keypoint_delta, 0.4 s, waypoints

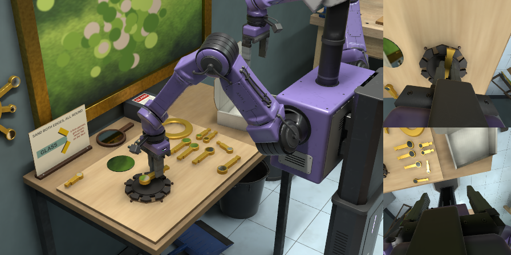R 210 702 1617, 0 100 0, 62 0 78, 94. L -118 965 1331, 1 100 1, 66 0 -75, 15. Base. Camera 1035, 0 52 86, 100 1 0

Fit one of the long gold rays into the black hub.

R500500500500500499500500499 L398510429486499508509499488 B500500500
